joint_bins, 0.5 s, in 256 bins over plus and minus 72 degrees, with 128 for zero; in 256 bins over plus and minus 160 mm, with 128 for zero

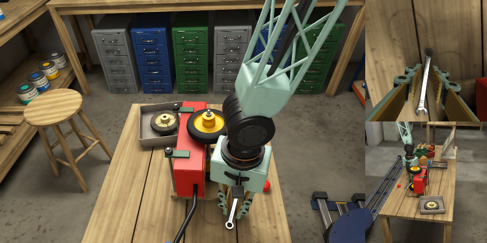R joints -6 48 118 0 13 112, 698 72 785, 0 0 -100, 96 -27 0, 27. Torso joints 144. Base. Camera 764 428 1453, 11 -72 -69, -99 -9 -7

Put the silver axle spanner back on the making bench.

128 125 128 130 131 125 43 128 128 128 128
